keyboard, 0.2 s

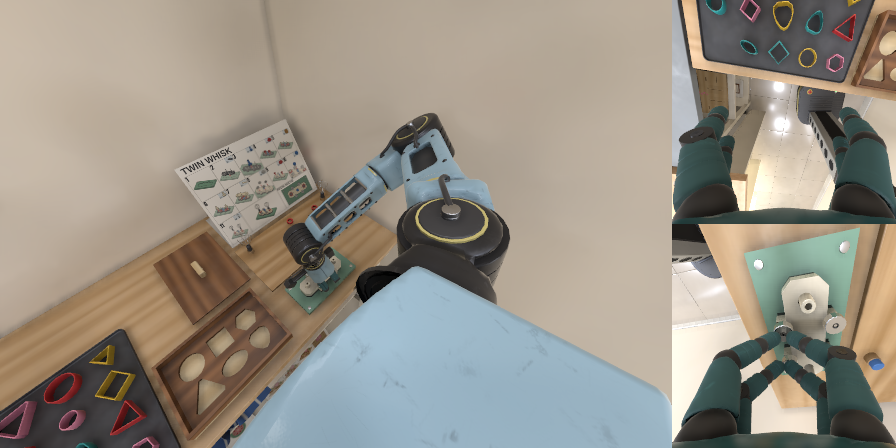R -31 619 309, 17 98 14, -62 0 78, 5, tips 18 -11 130, 19 10 130, -19 7 130, -19 -7 130. L -431 401 -225, 0 100 0, 56 0 83, 112, tips 19 66 131, 19 -66 131, -19 -66 131, -19 66 131. Base. Head -56 51. Camera 689, 0 77 64, 100 0 0

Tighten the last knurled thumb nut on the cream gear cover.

R> d2 r1 s7 e25 x5 thumb 0 3 -1 index 0 -4 -2 middle 0 -5 -3 ring 0 3 -2
